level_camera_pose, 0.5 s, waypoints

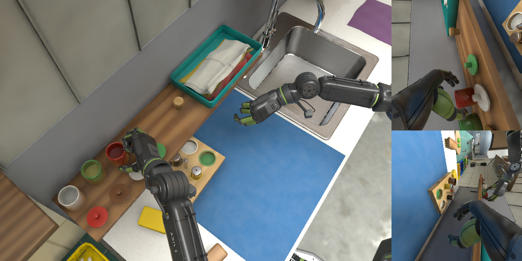R 162 863 542, -61 66 44, -58 0 -81, 43, tips 15 18 125, 24 75 125, 6 76 125, -10 40 66, -21 39 60. L -184 738 332, -79 59 15, -13 7 -99, 66, tips 15 -6 124, 24 -87 125, 6 -87 125, -10 -40 66, -21 -39 59. Base. Camera 1038, 0 88 48, 100 0 0
R540716386439566544442500419043t500500500i500500500m500500500r500500500l500500500 L454685333421559515487507401066t500500500i500500500m500500500r500500500l500500500 B500500500

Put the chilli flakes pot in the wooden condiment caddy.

R541716386439566544442500419043r500500499 L448687334421559515487507401060t500494500i500502501m500503500r500500499l500500499
